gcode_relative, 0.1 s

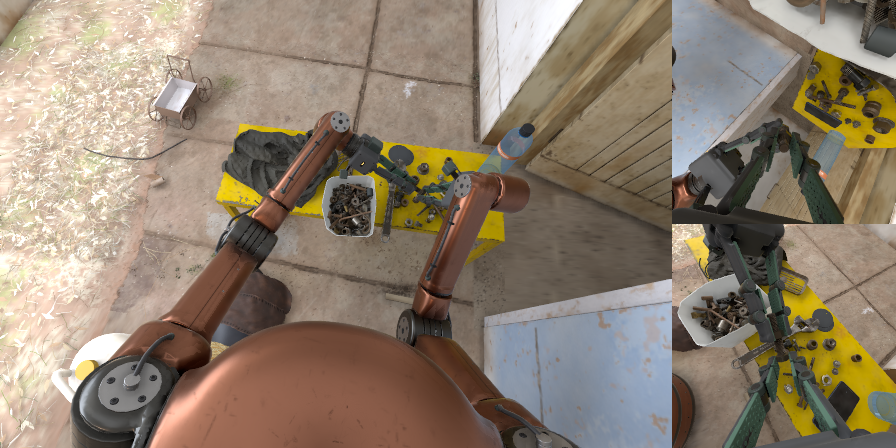R 687 -187 613, 37 37 -85, 91 -35 24, 20. L 706 -128 625, -23 -87 -43, 92 -5 -39, 21. Camera 249 8 1422, 36 5 -93, 15 -99 0

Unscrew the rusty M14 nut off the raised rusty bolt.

T1 G91 G1 X0.0 Y0.0 Z0.0 A0.0 B0.0 C0.0 S0.3
T2 G91 G1 X0.0 Y0.0 Z0.0 A3.3 B10.6 C5.7 S17.4
